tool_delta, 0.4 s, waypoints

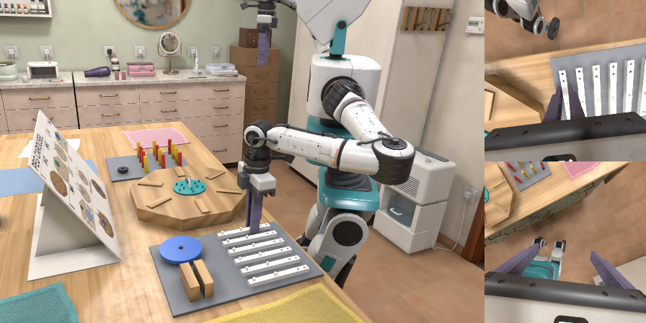R 89 192 1494, 0 100 0, 17 0 98, 128. L 52 540 857, 0 100 0, 40 0 -92, 15. Base. Camera 1442, 2 38 92, 100 -5 0

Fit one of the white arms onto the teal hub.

R500500500 L500500495500500500486
